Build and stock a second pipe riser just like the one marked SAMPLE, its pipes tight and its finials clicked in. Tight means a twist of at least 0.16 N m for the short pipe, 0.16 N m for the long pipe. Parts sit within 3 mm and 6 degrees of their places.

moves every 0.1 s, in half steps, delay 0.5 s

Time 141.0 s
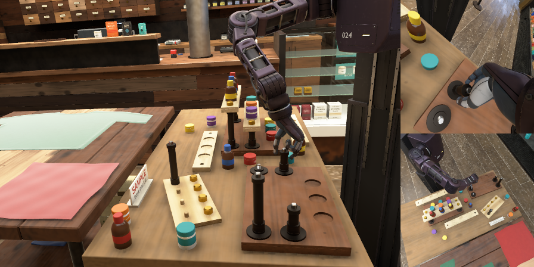C520 R553601467469595503595531491021t512516605i513562605m505536562r492533556l482533550e532515519

hold
hold
R500500500500502500500t500505500i500497500
R499500498500504500500t500506500i500496500
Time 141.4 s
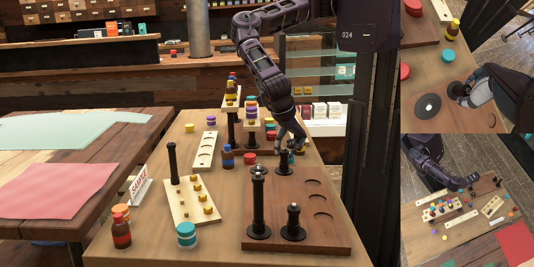C520 R553601467470595489589531532021t512516605i513562605m505536562r492533556l482533550e534516515

R501500497500508500500t500506500i500496500
R503498498500512500500t500506500i500496500
R503498498500528500500t500500499i500496500
R503500498500546500500i500496500
R503500498500570500500t501504499i500499500e492492517
R502498496501590502500t501511498i500494498m500500499r500500499
